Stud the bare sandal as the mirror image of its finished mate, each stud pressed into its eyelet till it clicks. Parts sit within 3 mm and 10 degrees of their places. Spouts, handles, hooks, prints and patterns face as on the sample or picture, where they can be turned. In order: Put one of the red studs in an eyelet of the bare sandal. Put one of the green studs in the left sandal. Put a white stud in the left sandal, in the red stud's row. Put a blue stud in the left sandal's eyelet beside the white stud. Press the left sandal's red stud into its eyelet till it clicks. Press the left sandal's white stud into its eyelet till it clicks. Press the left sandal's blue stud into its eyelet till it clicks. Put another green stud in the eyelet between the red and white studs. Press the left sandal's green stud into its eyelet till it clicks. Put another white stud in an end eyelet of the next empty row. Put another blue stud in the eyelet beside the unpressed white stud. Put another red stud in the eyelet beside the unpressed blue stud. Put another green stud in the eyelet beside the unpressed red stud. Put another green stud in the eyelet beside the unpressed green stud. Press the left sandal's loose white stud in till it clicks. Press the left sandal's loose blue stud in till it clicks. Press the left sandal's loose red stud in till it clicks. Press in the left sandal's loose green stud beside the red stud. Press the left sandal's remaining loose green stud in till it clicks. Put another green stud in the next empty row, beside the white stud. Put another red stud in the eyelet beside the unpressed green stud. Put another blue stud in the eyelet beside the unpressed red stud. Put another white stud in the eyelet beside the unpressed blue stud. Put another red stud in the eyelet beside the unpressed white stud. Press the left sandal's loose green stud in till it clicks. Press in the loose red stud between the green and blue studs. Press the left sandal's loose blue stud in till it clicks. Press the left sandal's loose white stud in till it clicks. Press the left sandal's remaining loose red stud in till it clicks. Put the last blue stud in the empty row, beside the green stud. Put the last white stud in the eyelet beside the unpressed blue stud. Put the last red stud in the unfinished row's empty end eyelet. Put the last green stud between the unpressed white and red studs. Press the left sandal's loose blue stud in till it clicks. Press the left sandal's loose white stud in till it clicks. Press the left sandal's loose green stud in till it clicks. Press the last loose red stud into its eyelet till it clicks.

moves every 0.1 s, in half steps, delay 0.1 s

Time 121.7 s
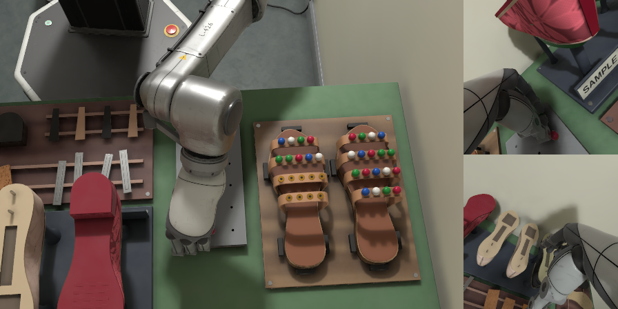C569 R401638316500600500491500400104t509490633i525612635m507613635r489613631e319598363 L483710299499600493521507598000t518460622i519439624m507453578r489457570e511677411

L501478502t500495499i500504499m500500497r500500497
L510470507t500496499m500500497r500500497
L526468511m500499497r500499497
L545464518
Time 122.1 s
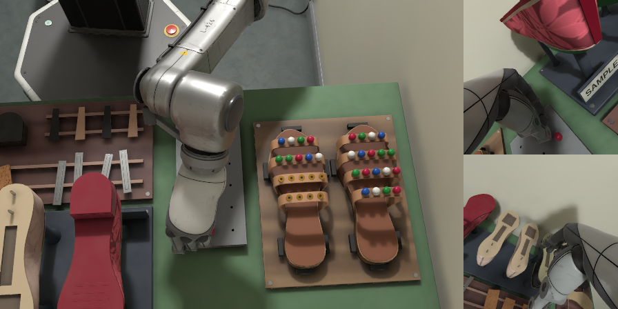C569 R401638316500600500491500400104t509490633i525612635m507613635r489613631e319598363 L484707299499600493521507598000t518460623i519440624m507453574r489457566e512676410

L557458523t500496498r500499499
L568454528t500496498i500503498m500500501
L577454530t500496498r500500501
L579456529
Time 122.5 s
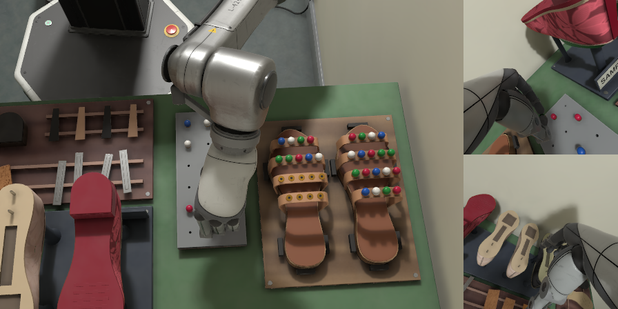C569 R401638316500600500491500400104t509490633i525612635m507613635r489613631e319598363 L496699303499600493521507598000t518461623i519440624m507452572r489455564e521671415

L580460531t500496499
L582462532
L584466532e534470530
L584476532
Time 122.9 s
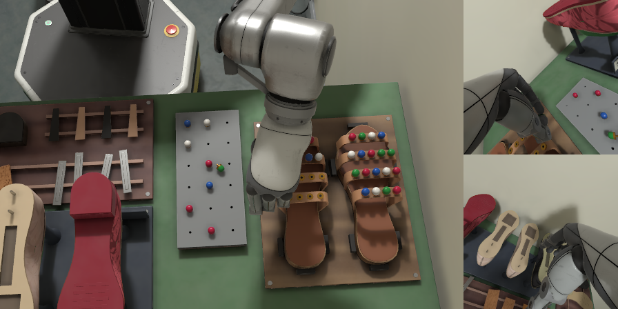C569 R401638316500600500491500400104t509490633i525612635m507613635r489613631e319598363 L513690310499600493521507598000t518460623i519440624m507452573r489456565e531663422

L582486531
L565502525
L545512520
L524514512
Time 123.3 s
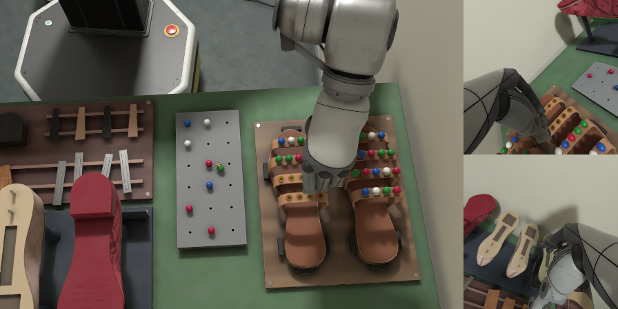C569 R401638317500600500491500400104t509490633i525612635m507613635r489613631e319598363 L530688316498600493521507598000t518460623i519440624m507452573r489456565e537658429

L507506504
hold
hold
hold
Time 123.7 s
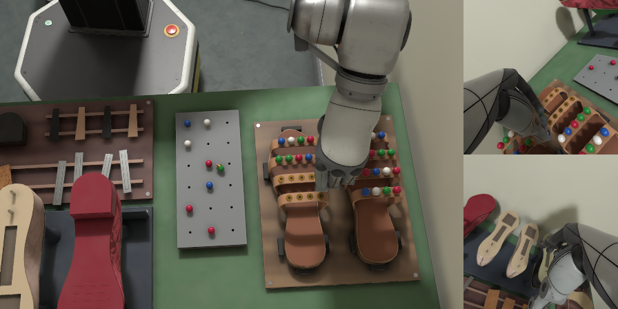C569 R401638316500600500491500400104t509490633i525612635m507613635r489613631e319598363 L534690317499600493521507598000t518460623i519440624m507452573r489456565e537658431

L499508504
L499516504
L497516503
L497510503
